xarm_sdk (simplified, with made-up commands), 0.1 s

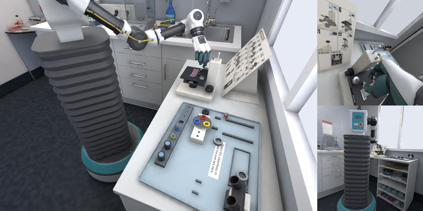R 557 -351 986, 1 -2 -100, -15 -99 2, 9, tips 15 30 124, 15 64 126, 6 44 73, -10 40 65, -22 40 58. Base. Camera 32 -991 1382, 29 70 -65, 91 -41 -3
arm.set_servo_cartesian([557.0, -350.7, 986.4, 179.0, -0.7, -8.5])
arm.set_gripper_position(81)
arm.move_thumb(15.0, 29.5, 124.1)
arm.move_index(15.2, 63.7, 125.6)
arm.move_middle(6.0, 43.7, 72.5)
arm.move_ring(-10.1, 40.1, 64.8)
arm.move_little(-22.0, 40.5, 57.9)
base.move(0.0, 0.0, 0.0)

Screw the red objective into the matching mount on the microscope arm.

arm.set_servo_cartesian([554.2, -347.5, 987.4, 179.0, -0.6, -7.5])
arm.set_gripper_position(80)
arm.move_thumb(15.1, 29.4, 124.1)
arm.move_index(15.0, 63.5, 125.5)
arm.move_middle(6.5, 43.8, 74.0)
arm.move_ring(-10.1, 40.1, 66.0)
arm.move_little(-21.0, 39.5, 58.9)
